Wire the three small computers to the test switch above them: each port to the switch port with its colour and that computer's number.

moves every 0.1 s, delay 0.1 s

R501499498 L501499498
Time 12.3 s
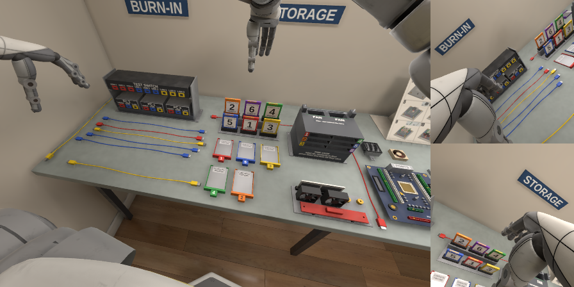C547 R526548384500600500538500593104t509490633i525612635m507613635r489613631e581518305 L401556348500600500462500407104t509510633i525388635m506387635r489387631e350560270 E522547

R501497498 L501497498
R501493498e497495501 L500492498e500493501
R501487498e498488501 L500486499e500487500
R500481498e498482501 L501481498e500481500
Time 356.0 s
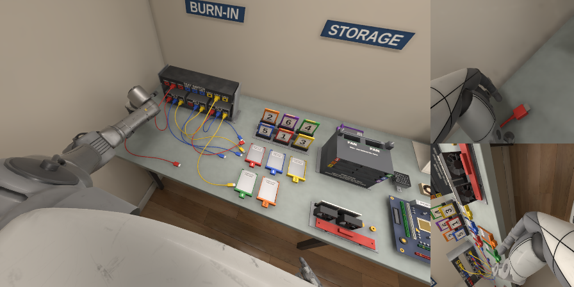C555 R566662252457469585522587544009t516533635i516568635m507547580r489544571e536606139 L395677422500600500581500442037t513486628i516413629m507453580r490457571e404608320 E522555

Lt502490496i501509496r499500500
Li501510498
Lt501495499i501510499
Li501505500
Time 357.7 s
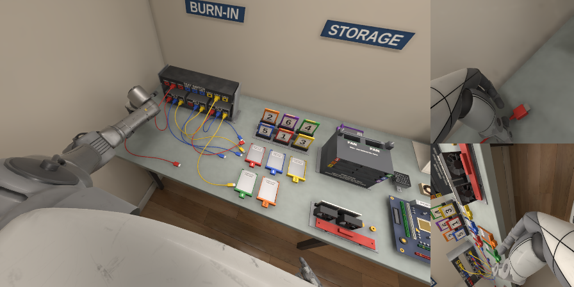C555 R566662252457469585522587544009t516533635i516568635m507547580r489544571e536606139 L395677422500600500581500442007t517466623i519432624m507453580r489456572e404608320 E522555

L500508499500499500500
L500514499
L501514499
L501510499
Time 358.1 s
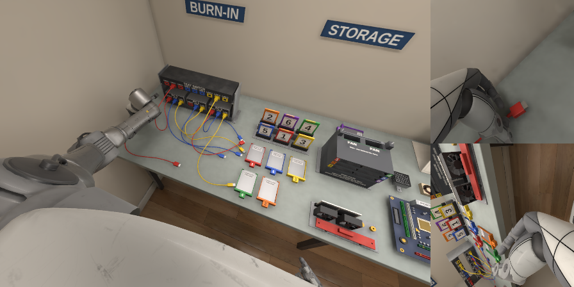C555 R566662252457469585522587543009t516533635i516568635m507547580r489544571e536606139 L395681422500600500582500442007t517466622i519432624m507453580r489456572e407609321 E522555

hold
hold
hold
L500499499
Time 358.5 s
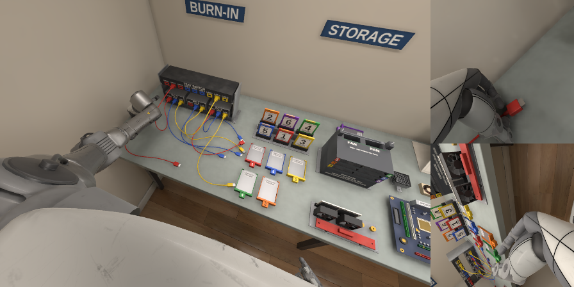C555 R566662252457469585522587544009t516533635i516568635m507547580r489544571e536606139 L395683422500600500582500442007t517466622i519432624m507453580r489456572e409609321 E522555

L501500499
L501501499
hold
L501500499
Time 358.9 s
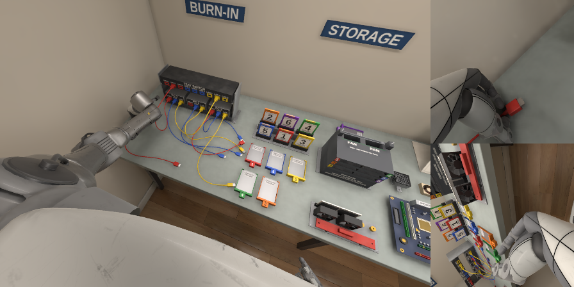C555 R566662252457469585522587544009t516533635i516568635m507547580r489544571e536606139 L395684422500600500582500442007t517466622i519432624m507453580r489456572e409609321 E522555

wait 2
L500498499
hold
L500499498
hold
L501499499
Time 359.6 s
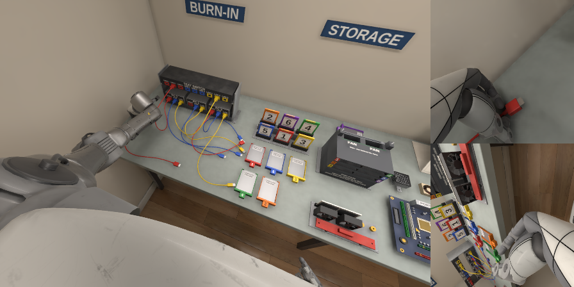C555 R566662252457469585522587544009t516533635i516568635m507547580r489544571e536606139 L395684422500600500582500442007t517466622i519432624m507453580r489456572e409610322 E522555

L501500499
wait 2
Lt501497500i500502500
Lt501495500i500505500
Lt501495500
